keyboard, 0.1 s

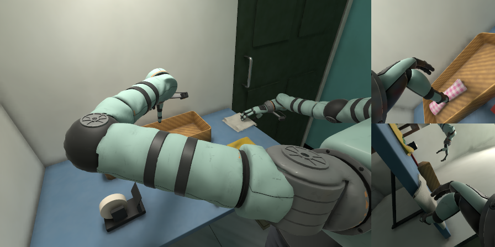R 278 590 867, -64 77 8, -75 -59 -30, 52, tips 12 7 105, 18 72 105, 3 72 105. L -142 368 630, -15 98 12, 42 17 -89, 68, tips 13 1 105, 18 -80 105, 3 -80 105. Base. Camera 1370, -5 56 83, 100 8 0

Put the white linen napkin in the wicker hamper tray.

-
